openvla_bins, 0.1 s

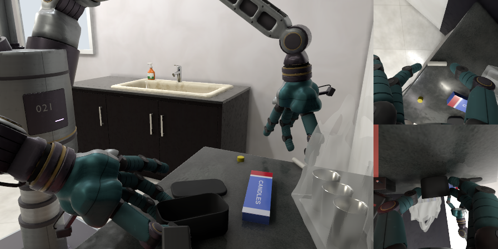R -36 189 619, 75 46 48, -32 -38 87, 81, tips 0 -56 232, 37 49 234, 0 53 235, -37 139 225. L 364 82 959, 15 94 32, 18 29 -94, 89, tips 0 60 232, 37 -162 209, 0 -57 235, -37 -162 209. Camera 1228, 0 -96 -29

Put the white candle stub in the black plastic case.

128 128 128 128 128 128 84 128 128 128 128 128 128 128 128 128 128 125 130 129 130 129 128 128 128 113 128 128 128 128 128 128 128 128 128 128 128 128
